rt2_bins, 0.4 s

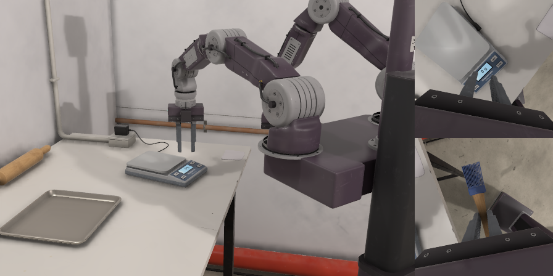R 407 -83 79, 0 0 -100, -71 -71 0, 18. L 574 163 103, 1 -1 -100, -49 -87 1, 31. Camera -700 900 632, 80 -51 -32, -54 -84 1

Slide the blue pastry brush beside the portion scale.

0 173 190 124 128 128 128 255 104 199 128 129 127 114 168
